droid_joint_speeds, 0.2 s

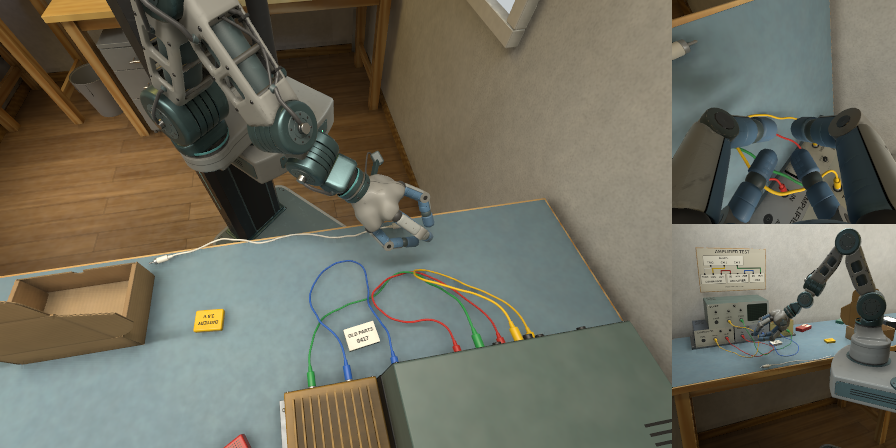R joints 82 -86 18 136 -19 -23 23, 539 -34 128, 71 34 -61, 70 -45 56, 26, tips 0 -22 157, 22 0 158, 0 22 157, -23 0 157. Torso joints 577. Base. Camera 606 -381 664, -33 41 -85, 79 61 -1

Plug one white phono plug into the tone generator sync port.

[0.23, 0.24, 0.33, -0.14, -0.78, 0.32, -1.05, 0.84, 0.000, 0.000, 0.000, 0.000, 0.000, 0.000, 0.000, 0.000, 0.000, 0.000, 0.000, 0.000, 0.000, 0.000, 0.000, 0.00]
